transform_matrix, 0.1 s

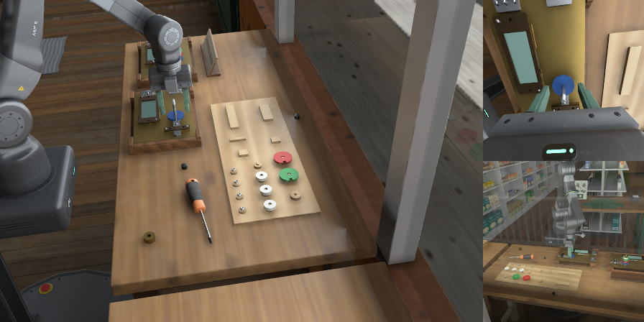R 459 171 59, 0 0 -100, 100 -1 0, 56. Base. Camera 479 -1080 815, 10 79 -61, 99 -16 -4
matrix: 0.013 1.000 -0.001 0.459 1.000 -0.013 0.004 0.171 0.004 -0.001 -1.000 0.059; gripper: 0.056
base: 0.000 0.000 0.000

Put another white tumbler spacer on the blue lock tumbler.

matrix: 0.013 1.000 -0.002 0.461 1.000 -0.013 0.003 0.166 0.003 -0.002 -1.000 0.103
